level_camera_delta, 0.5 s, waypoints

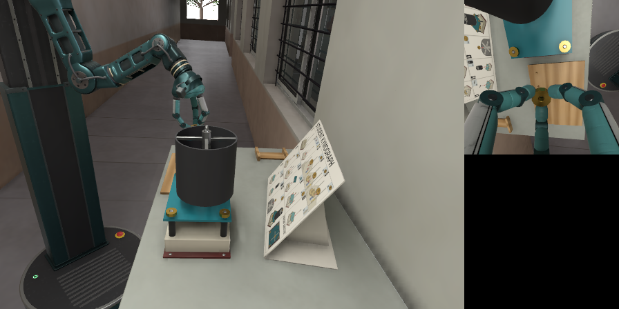R -97 323 851, 17 98 -5, -82 17 55, 22, tips 0 -19 152, 16 10 152, -17 10 152. Base. Camera 586, 3 44 90, 100 -6 0

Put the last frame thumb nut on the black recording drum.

R526427403501515502485t500507497i494496497m506495497 B500500500
